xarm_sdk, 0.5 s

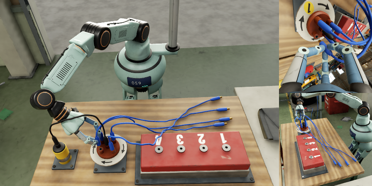R 626 -143 184, 14 63 -77, 17 75 64, 10, tips 0 -10 144, 13 6 145, -13 6 144. Base. Camera 1177 102 960, -72 -7 -69, -3 100 -7
arm.set_servo_cartesian([626.2, -142.8, 183.5, 140.1, 0.1, 167.3])
arm.set_gripper_position(59)
arm.move_thumb(0.0, -10.2, 143.9)
arm.move_index(13.2, 5.7, 144.7)
arm.move_middle(-12.7, 6.0, 144.5)
base.move(0.0, 0.0, 0.0)

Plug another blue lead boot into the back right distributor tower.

arm.set_servo_cartesian([624.4, -144.9, 179.3, 139.7, -0.7, 167.2])
arm.set_gripper_position(0)
arm.move_thumb(0.0, -9.2, 143.8)
arm.move_index(-7.2, 3.0, 133.7)
arm.move_middle(7.2, 0.9, 132.6)
base.move(-0.1, 0.0, 0.0)
